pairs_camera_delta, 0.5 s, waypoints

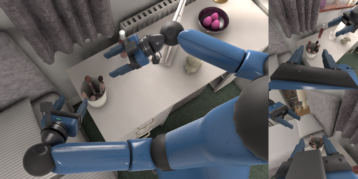R -78 -84 765, -87 39 30, -29 -90 34, 64. L -193 40 721, 13 -57 81, 99 15 -6, 64. Camera 982, 0 -36 -93

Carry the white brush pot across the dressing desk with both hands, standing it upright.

R: position x=+0 y=+43 z=+113 rotation rx=+0.1 ry=+0.0 rz=+0.0 | L: position x=+0 y=+43 z=+113 rotation rx=+0.0 ry=+0.0 rz=-0.1
